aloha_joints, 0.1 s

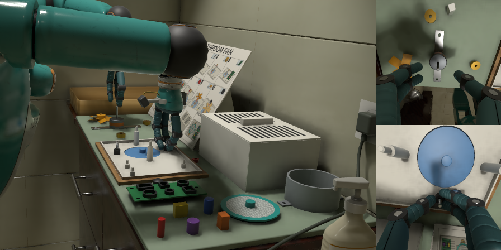R joints 101 30 -77 88 86 -85 -22, 469 32 36, 0 0 -100, -21 98 0, 5, tips 0 -12 145, 12 10 146, -12 10 146. L joints 86 90 -65 126 -83 84 -33, 392 291 102, -1 0 -100, 1 -100 0, 54, tips 0 36 146, 12 -35 147, -12 -35 147. Torso joints 436. Base. Camera 128 -963 362, 36 90 -25, 93 -35 6
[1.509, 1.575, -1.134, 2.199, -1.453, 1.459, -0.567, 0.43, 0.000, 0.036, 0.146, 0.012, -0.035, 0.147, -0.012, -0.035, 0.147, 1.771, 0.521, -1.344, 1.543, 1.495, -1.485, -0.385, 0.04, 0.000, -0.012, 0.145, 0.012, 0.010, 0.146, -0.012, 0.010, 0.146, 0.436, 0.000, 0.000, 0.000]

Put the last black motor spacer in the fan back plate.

[1.509, 1.575, -1.134, 2.199, -1.453, 1.459, -0.567, 0.43, 0.000, 0.036, 0.146, 0.012, -0.035, 0.147, -0.012, -0.035, 0.147, 1.771, 0.521, -1.344, 1.544, 1.494, -1.484, -0.384, 0.00, 0.000, -0.007, 0.143, 0.012, 0.005, 0.144, -0.012, 0.006, 0.145, 0.436, 0.000, 0.000, 0.000]
